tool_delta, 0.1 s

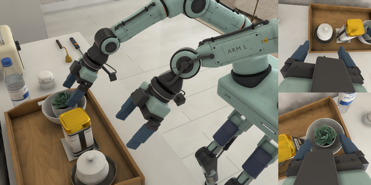R -237 541 661, -61 76 -20, -32 -1 95, 94. L -32 482 443, -61 77 -20, -31 0 95, 94. Camera 655, 0 63 78, 100 0 0

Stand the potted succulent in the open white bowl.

R500501433500499500500 L500500500500500500500
